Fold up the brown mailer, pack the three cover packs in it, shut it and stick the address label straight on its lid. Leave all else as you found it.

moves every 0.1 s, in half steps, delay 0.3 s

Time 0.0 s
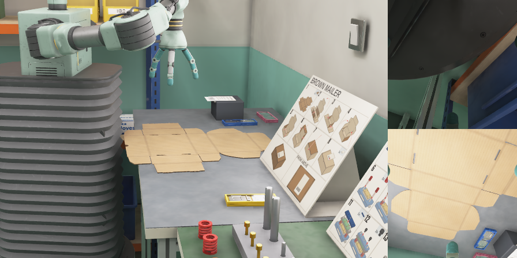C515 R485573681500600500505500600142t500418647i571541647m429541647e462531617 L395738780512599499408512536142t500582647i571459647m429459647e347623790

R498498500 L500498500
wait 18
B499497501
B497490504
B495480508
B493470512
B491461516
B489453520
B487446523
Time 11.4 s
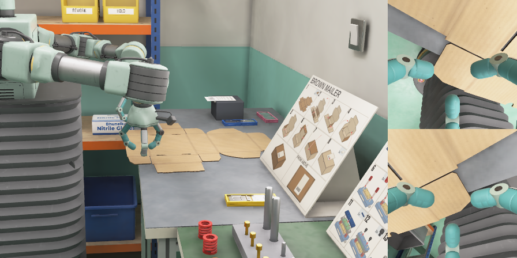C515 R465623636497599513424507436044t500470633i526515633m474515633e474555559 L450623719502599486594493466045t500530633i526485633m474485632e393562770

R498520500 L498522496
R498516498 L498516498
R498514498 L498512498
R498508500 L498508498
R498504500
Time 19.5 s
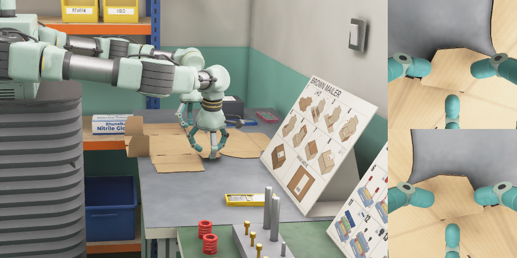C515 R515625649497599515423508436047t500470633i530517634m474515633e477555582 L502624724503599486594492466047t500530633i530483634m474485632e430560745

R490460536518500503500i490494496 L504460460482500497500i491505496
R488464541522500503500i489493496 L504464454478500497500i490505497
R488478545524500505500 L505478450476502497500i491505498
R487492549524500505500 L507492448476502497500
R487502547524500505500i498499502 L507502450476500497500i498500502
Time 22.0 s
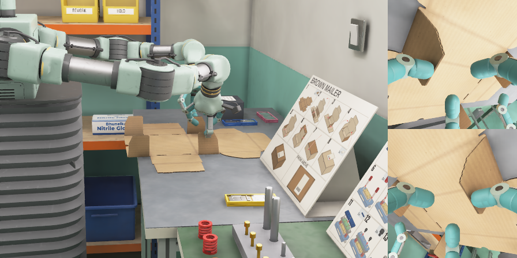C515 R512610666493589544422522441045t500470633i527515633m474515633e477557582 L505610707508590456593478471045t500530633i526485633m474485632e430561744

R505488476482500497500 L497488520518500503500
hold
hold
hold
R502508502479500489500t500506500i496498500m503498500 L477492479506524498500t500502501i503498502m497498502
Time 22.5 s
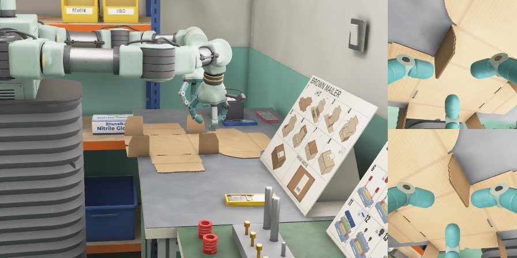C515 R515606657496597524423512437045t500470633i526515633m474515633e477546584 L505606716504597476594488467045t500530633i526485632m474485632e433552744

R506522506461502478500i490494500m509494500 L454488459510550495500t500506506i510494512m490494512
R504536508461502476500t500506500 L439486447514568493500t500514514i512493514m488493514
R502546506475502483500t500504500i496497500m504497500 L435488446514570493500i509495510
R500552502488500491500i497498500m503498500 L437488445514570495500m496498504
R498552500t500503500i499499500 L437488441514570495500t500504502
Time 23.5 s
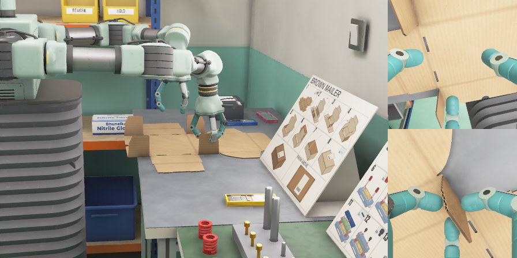C515 R517619658508600502424507436022t500480632i516509632m484509632e476548598 L485603699499600493540494409074t500545647i539477646m461477647e430545747

R498498498 L477588479
L492570492500508500500
L496534498
hold
hold
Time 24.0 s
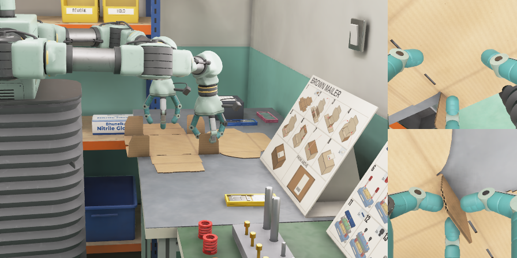C515 R517619658508600502424507436022t500480633i516509632m484509632e476548598 L476615692500600500509500400074t500545646i539477646m461477647e431548746

hold
hold
L500498498
Rt500506500i496498500m504498500 L498512498
L498538498
Rt500505500i496498500m504498500 L496550498
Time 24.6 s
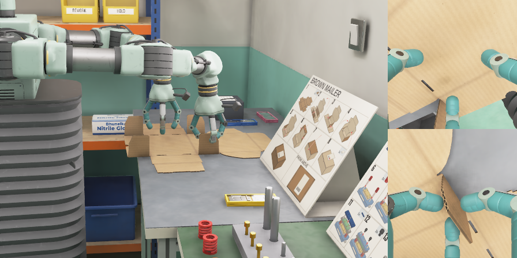C515 R517619659508600502424507436022t500480633i516509632m483510632e476548598 L476618692500600500509500400074t500545646i539477646m461477647e431551746

Rt500505500i496498500m504497500 L498544498e500540492
Rt500504500i496498500m504497500 L498528498e500528494
Rt500505500i496497500m504497500 L498520498
Rt500505500i496497500m505498500 L498516498
Rt500500499i500500499m505498500
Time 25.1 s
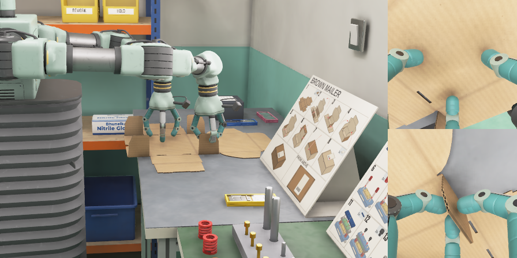C515 R517619659508600502424507436010t500488633i511507633m488507633e476548598 L476626692500600500509500400074t500545646i539477646m461477647e431557745

R498500498m505498500 L498516500500500500500
Rt500504497i495497496m503499497 Lm501501501
Rt500509496i488494493m508496493 Li501501501
Rt500512493i483491488m513494488
R498498498500500498500t500512492i483491486m514492487
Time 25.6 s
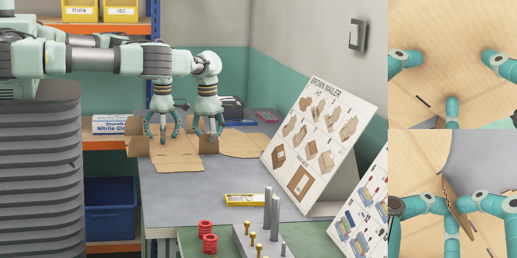C515 R516619658508600502424507436005t500490633i512506633m493503633e476548598 L476626692500600500509500400075t500545646i539477646m460477646e431557745

R492496498500500496500i483490486 Lt500500501m502501502
R484494495500500492500 Li501501502
R476492493503500488500
R472492491503500484500
R466492492503500482500 Li502501501m503501501
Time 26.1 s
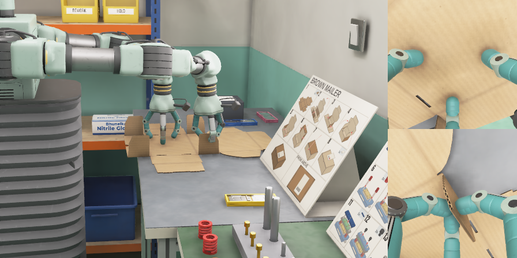C515 R516619659510599502424509436001t500493632i510506633m494503632e476548597 L477626692500600500509500400074t500545647i538477646m460477646e431557745

R460492492503500480500
R456492492503500478500
R452498491503502478500m513494488 Li503499501
R450502493505500476500 Li504498501m504502501
R448508493505500476500i482492487 Li504497501m505502501
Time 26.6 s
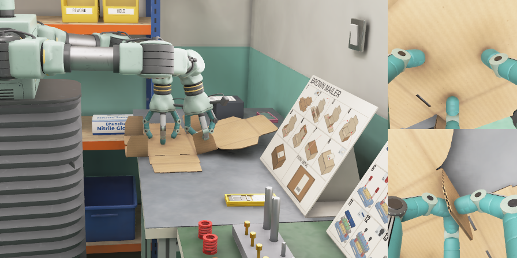C515 R510617657526596505427523436000t500493632i510505633m494502632e477545588 L476626692500600501509501400074t500545647i537480647m459477647e431557745

R448514491503500476500i482493487 Lt500500499i505497501
R450520491503500478500
R454526494503500480500 Li505496501m505502501
R460528494503500480500 Li505496501m505503500
R468530494503500484500 Li505495501m505503500
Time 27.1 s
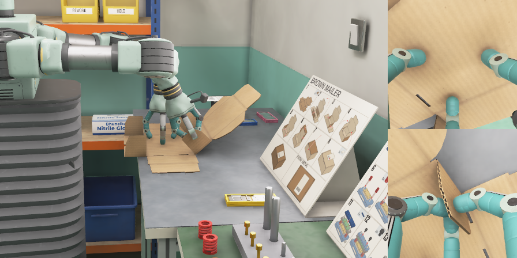C515 R502616656543590508432538438001t500493632i512503633m494502632e477544584 L476626692500600501509501400074t500545647i538480647m460477647e431557745

R476528495501498486500
R484526495501498490500e499504512 Lm506503500
R490522497500500494500i482494487e499496514 Li505494501m506503501
R496516500500500498500e499496510
R498512500e500504504
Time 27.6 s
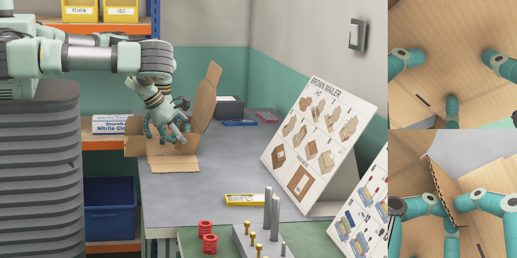C515 R495620655556582511439550439000t500493631i511503633m494502632e477545586 L476626692500600501509501400074t500545646i538479646m460477646e431557744

Li505493501
R502508498
Ri482493488 Lm506504500
R502508498 L498504502t500493494i495501493m508505494
R500512496500502500500 L498472500498502498500t500489490i489505486m511507488
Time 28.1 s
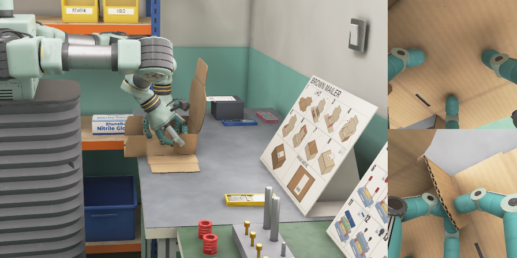C515 R494621655558581511440551439000t500493631i511504632m495502632e477544587 L476626692500600501509501400074t500545646i539479646m460477647e431557744

R496516494500504500500 L496436500490504499500t500487488i488507487m511506487
R494516492500506500500 L496406504478502499500t500489492i490507493m508505492
R497516490500506502500e500504508 L493408510464498500500i496503498m507504496
L495426514452496501500i496502500m502501499
Ri482492487 L497442516446494503500t500498499i496502499m504502499
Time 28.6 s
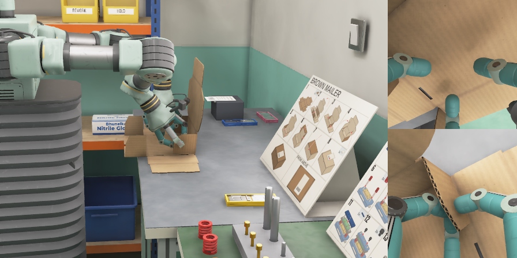C515 R493622655558581510439551440000t500493631i511504632m495503631e477545588 L476618692500600495507496400046t500531634i527484633m473484634e429553747

L499456518444492503500t500504503m503502499
L499462518442490503500t500501500i491505496m509505496
L499468520442490503500t500497498i499501499m501501499
L499470520442490503500t500492496i496502498m504502498
L501472520444490503500t500497499i503498502m497498502
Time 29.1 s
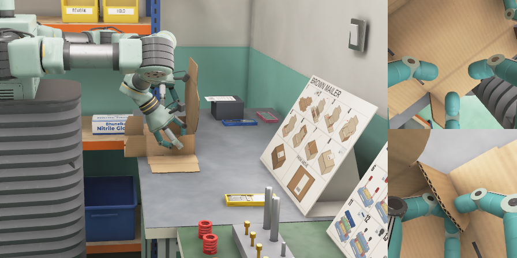C515 R493623654558581509437551441000t500493631i511504633m495503631e477544589 L475605695499592461512461409036t500529634i522487632m479488632e419555756

L503474518444490503500
L503478516444490505500
L505484516444490507500
L511490517443488509500
L517498517445488513500
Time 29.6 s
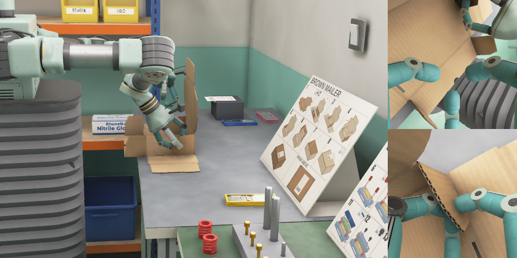C515 R493623654558581509437551441000t500493631i512504633m495503631e477544588 L476598698502566425519426436032t500524632i520488632m480488632e408564762

L525510517447488519500
L527520513455490518500
L520528507473494513500
L508532500
L500534498498498502500
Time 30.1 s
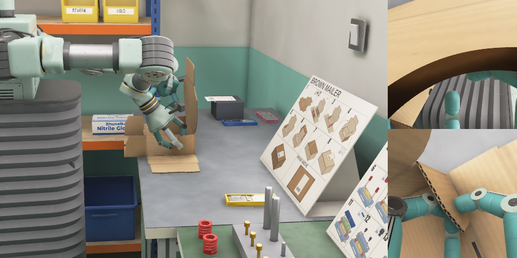C515 R493623654558581509437551441000t500493631i512504633m495503631e477544588 L479597702505529404532409474033t500525632i521488633m479488632e406574760

L498530498
L498518498
hold
Li502497501
hold
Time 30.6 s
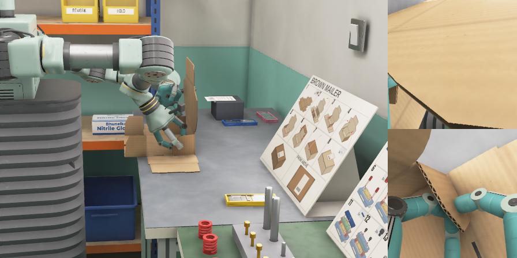C515 R493623654558581509437551441000t500493631i512504633m495503631e477544588 L481604703506521402536408483031t500525632i520490632m479488632e408580756

Li503495501
R500504496t500509494i483493488m511494490
R500500496500500500500t500501497i490497493m503498494 Li504494502
R496494498t500491500i501503498m493504499 Li504493502
R488482495t500486502i506507500m487508501
R474462495t500486503i508508501 L498504496i505492503
R452436489 Li506491503
R437422485t500498500i503502500m497502501
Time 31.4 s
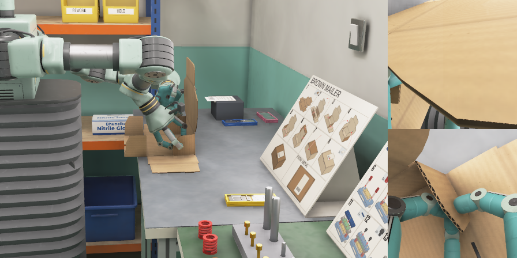C515 R493623654558581509437551441006t500489630i512505631m492504630e477543588 L482604703507521402536408483031t500525632i519491631m479488632e408580756

R425428482 Li506491503
R423446484i499499500 Li506491503
R423466486500500498500e488458537 Li506491503
R427480486e483458549
R431492486 Li506491502
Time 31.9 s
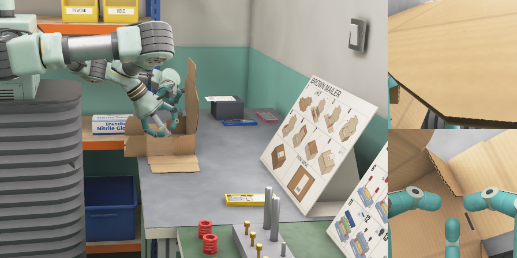C515 R482611652558581509438551441027t500479632i519511632m482510632e476533589 L482603703507521402535408482032t500525632i520489632m479488632e408580756

R435498488 Li506491502
R439506489498502500500
R446516491498502498500e487498555 Li506490502
R468534494e487506549
R492546500e494520532
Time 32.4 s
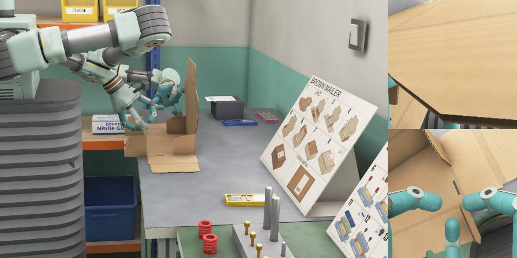C515 R464606649559580509438552441026t500479632i518510632m482510632e473526601 L482603703507521402535408482033t500525632i521488633m479488632e408580756

R514554503
R522546503
R516528501
R508510500
hold
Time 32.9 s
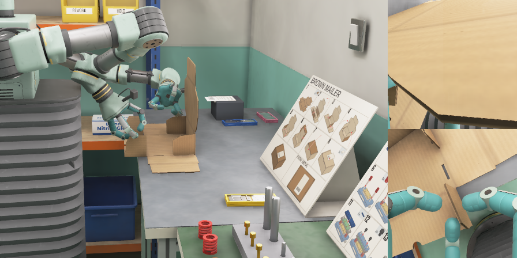C515 R460614648560580508438552441026t500479632i518510632m482510632e471529608 L482603703507521403535408482033t500525632i521488633m479488632e408580756

hold
hold
Rt500503500i497498500m503498500
Rt500505500i496498500m504498500
Ri496498500m504498500 Li507492502
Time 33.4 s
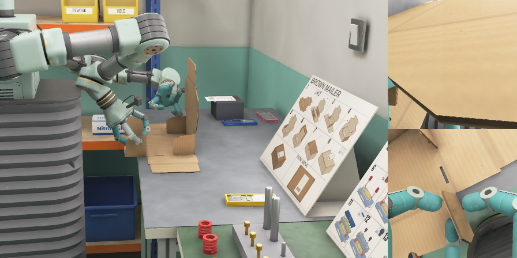C515 R462618649560580508438552441026t500479632i518510632m482510632e472532607 L482603703507521403535408482033t500525632i521488633m479488632e408580756

Rt500504500i496498500m504497500
Rt500504500i496497500m504497500
Rt500504500i496497500m504497500
Rt500504500i496497500m504498500
Rt500504500i496498500m504498500
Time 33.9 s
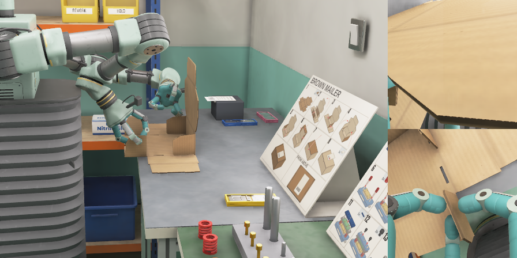C515 R462618649560580508438552441013t500485632i512507633m487507633e472532607 L482603703507521403535408482033t500525632i521488632m479488632e408580756

Rt500504500i499500500m505498500 Li507492503
Rt500504500i500500499m505498499
Rt500499500m506498499
Rt500502498i494497496m504498496
Rt500508494i486492490m511494490
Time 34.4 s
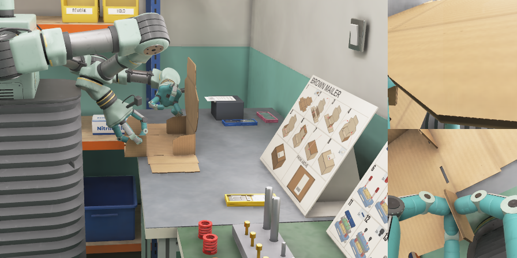C515 R462618649560580508438552441005t500490633i510506634m491504634e472532607 L482603703507521403535408482033t500525632i521488633m479488632e408580756

Rt500513490i480489483m518491482
Rt500514489i479488481m519491481
Rm519491482
hold
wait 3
R506498498499500512500 Li506491502
